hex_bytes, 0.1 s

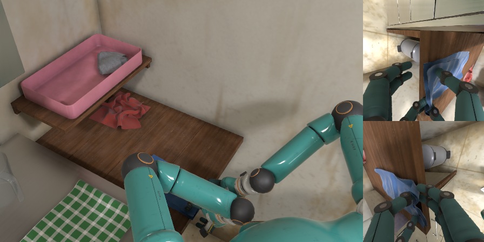R 115 1021 725, -56 77 31, 62 64 -45, 0, tips 0 -20 144, 12 -6 144, -12 -7 144. L 61 1029 654, -49 76 42, -65 -64 40, 46, tips 0 32 146, 12 -31 147, -12 -31 147. Base. Camera 1848, 1 68 73, 100 -2 0

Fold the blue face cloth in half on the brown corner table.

800800800800800800FFF8008008008008008008008008007FE8057FF800800800A28800800800800800800800800800800800800
